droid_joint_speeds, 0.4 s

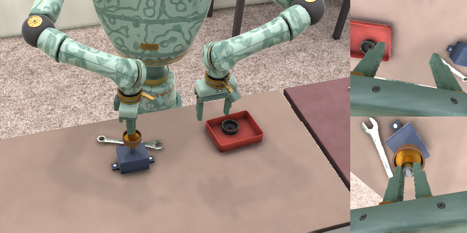R joints 73 15 -90 86 -140 101 134, 446 -32 167, 0 0 -100, 100 -6 0, 16. L joints 87 46 -101 110 -127 93 -124, 420 207 217, 0 0 -100, 33 -94 0, 73. Torso joints 440. Base. Camera 1446 101 1192, -72 0 -70, -4 100 3

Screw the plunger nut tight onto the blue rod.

[-0.05, 0.00, 0.07, 0.00, -0.10, 0.07, 0.44, 1.00, 0.00, 0.00, 0.00, 0.00, 0.00, 0.00, 0.00, 0.34, 0.000, 0.000, 0.000, 0.000]
